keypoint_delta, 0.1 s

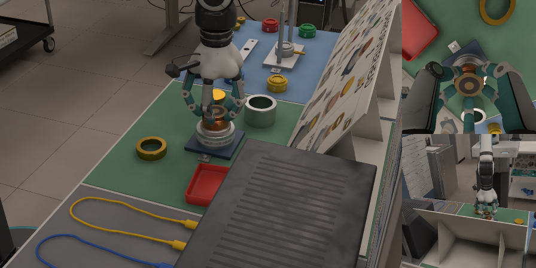R 24 583 932, 0 100 0, 32 0 95, 45, tips 0 -31 147, 30 -10 146, 18 25 147, -18 25 147, -29 -9 147. Base. Camera 664, -1 57 82, 100 1 0

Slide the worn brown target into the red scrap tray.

R500500500504500515494500484t500511495i486504495m491488493r510486493l514505493
